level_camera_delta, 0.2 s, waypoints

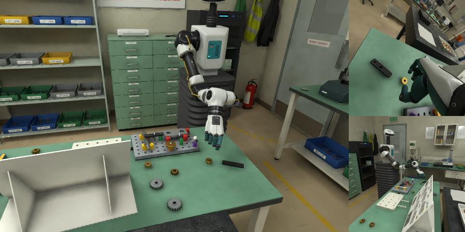R 199 546 800, 0 100 1, -10 1 -99, 23, tips 17 21 106, 16 73 108, 6 44 74, -10 40 66, -21 39 59. Base. Camera 624, 1 45 89, 100 -3 0

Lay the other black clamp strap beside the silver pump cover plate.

R543515478499508501501t500499501i500500500m500500500r500500500l500500500 B500500500
